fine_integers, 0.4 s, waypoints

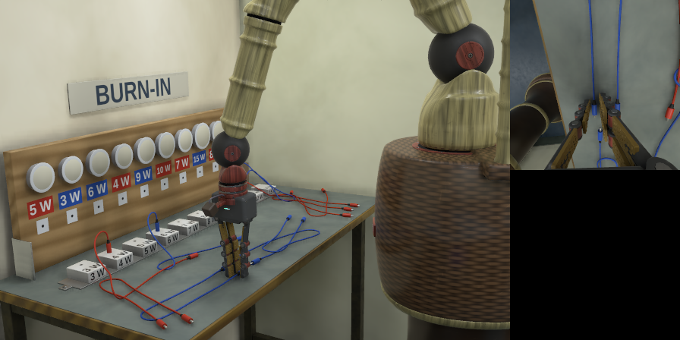R 505 52 801, -2 -6 -100, 91 -42 1, 19. Base. Camera 238 1284 1309, 17 -96 -22, -98 -17 -3
50499,5191,80097,26148,16664,-718,1875,0,0,0

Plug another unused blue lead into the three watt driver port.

50516,5204,79936,26153,16665,-766,0,9,-6,3
